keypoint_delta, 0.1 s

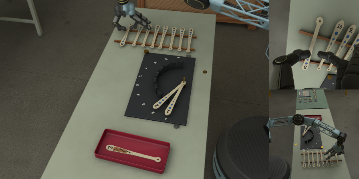R -73 971 1451, 9 100 0, 100 -9 1, 20, tips 0 -23 158, 30 125 157, 0 21 160, -30 125 157. Camera 1008, -2 71 70, 100 4 0

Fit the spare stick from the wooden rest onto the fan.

R499506518503500501493501490t500501499i500501499m500501500r500499500
